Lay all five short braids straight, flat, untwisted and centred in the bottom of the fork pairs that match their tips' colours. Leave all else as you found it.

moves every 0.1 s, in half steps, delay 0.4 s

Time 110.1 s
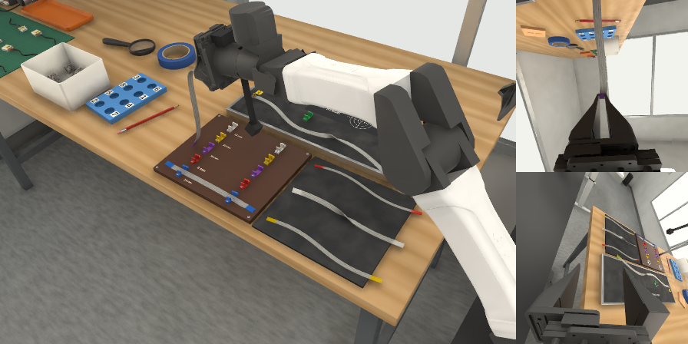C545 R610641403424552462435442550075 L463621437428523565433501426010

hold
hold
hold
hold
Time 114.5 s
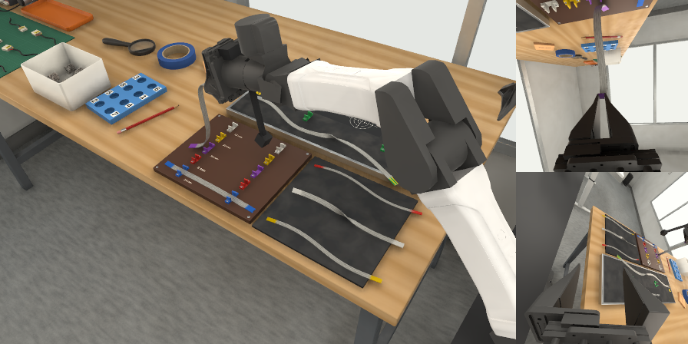C545 R610641403424552462435442550075 L468629436431531565432501427010

L533528473485500483500
L528528477487500487500
L522526482491500489500
L517520490493500492500
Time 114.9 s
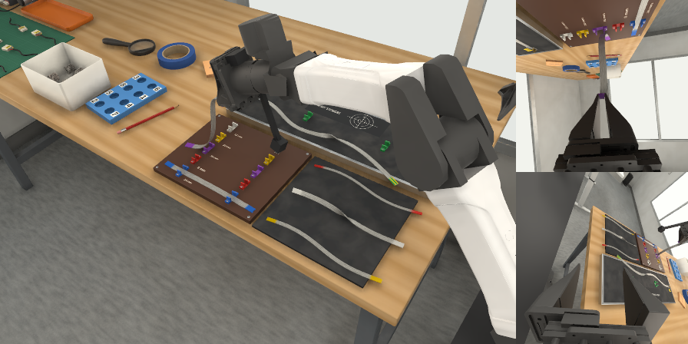C545 R610641404424552462435442550075 L475634431435546561432501427010

hold
L504502500
hold
hold
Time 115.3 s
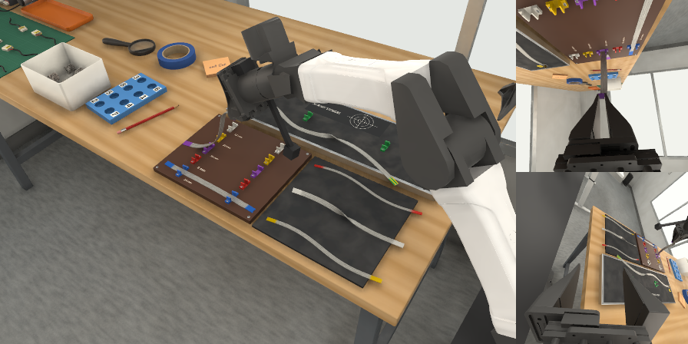C545 R610641403424552462435442550075 L480640426440557556432501426010

hold
L505498504498496497500
L508500509494490494500
L510500513493484492500
L513504511492484491500
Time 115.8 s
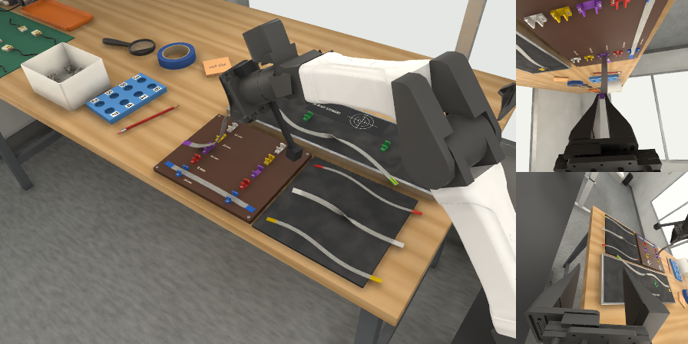C545 R610641403424552462435442550075 L481641426440558556432501426010

L516512504
L521522497
L521530492
L517528490500498500500
